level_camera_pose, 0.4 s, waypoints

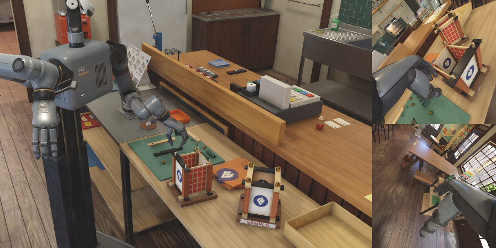R -395 594 1034, 0 100 0, 17 0 -99, 96, tips 17 -13 122, 29 106 123, 6 107 125, -18 107 121. L -28 920 1636, 2 100 0, -100 2 4, 31, tips 17 -23 124, 26 -71 125, 6 -71 125, -13 -40 66. Base. Camera 1149, 1 45 89, 100 -2 0
R401648509500600500517500401096t500500500i500500500m500500500r500500500 L493730659502600500400502504031t500500500i500500500m500500500r500500500 B500500500

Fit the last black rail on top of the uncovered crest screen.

R401649508 L487746688500600500411501546031r500500499
